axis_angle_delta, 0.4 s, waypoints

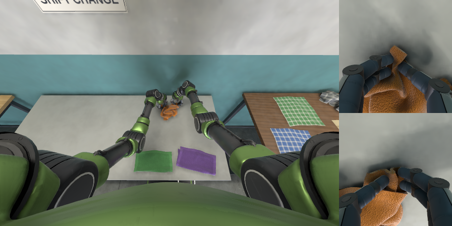R 675 -66 819, 1 0 -100, -5 -100 0, 14, tips 0 -18 145, 12 12 147, -12 13 146. L 645 60 819, 1 0 -100, 66 -75 1, 8, tips 0 12 146, 12 -11 147, -12 -14 146. Base. Head 0 60. Camera 101 0 1657, 50 0 -87, 0 -100 0

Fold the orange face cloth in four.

right position: -0.1 -0.1 -0.3; rotation: -0.73 0.68 -0.03 0.2; gripper: 0.0; thumb: 0.0 0.4 0.1; index: 0.0 -0.7 0.0; middle: 0.0 -0.7 0.0
left position: -0.1 0.0 -0.2; rotation: 0.26 0.97 0.05 0.2; gripper: 0.0; thumb: 0.0 -0.8 -0.1; index: 0.0 0.7 0.0; middle: 0.0 0.7 0.0
base: 0.0 0.0 0.0
